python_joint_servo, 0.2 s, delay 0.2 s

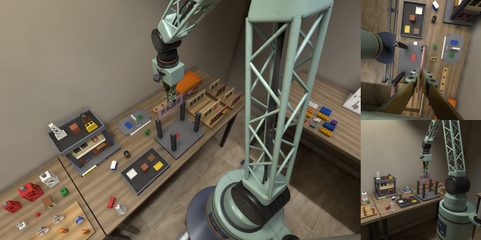R joints 89 16 122 0 42 80, 37 -569 249, 0 0 -100, 19 -98 0, 5. Torso joints 30. Base. Camera 343 -22 930, -33 -49 -80, -83 55 1
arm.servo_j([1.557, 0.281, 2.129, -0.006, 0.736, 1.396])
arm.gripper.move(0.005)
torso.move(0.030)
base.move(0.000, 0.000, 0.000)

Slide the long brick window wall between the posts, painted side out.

arm.servo_j([1.557, 0.354, 2.186, -0.007, 0.605, 1.398])
arm.gripper.move(0.000)
